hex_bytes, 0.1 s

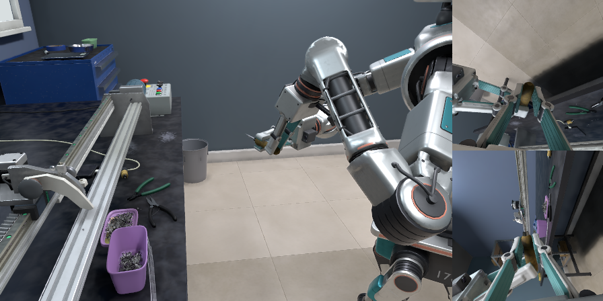R 92 357 898, -79 -1 -62, -10 99 11, 20. L 120 350 854, -32 88 36, -75 0 -66, 21. Camera 468, -1 39 92, 100 2 0

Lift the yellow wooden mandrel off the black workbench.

800800800800800800FFF800800800800800800BC6
